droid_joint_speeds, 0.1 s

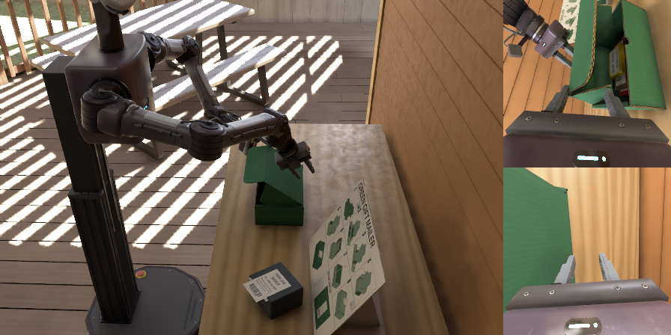R joints 80 14 -97 69 -48 -18 45, 641 34 956, 44 26 -86, 89 2 46, 43. L joints 44 66 -101 102 34 10 -20, 506 171 945, 73 -65 -20, -26 1 -97, 64. Torso joints 820. Base. Camera 578 -1401 1950, -7 82 -56, 100 7 -2

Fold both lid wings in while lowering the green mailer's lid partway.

[-0.21, -0.79, -0.06, -1.33, -0.08, 0.40, -0.23, 0.64, 0.00, 0.00, 0.00, 0.01, 0.00, -0.01, -0.01, 0.42, 0.000, 0.000, 0.000, 0.00]
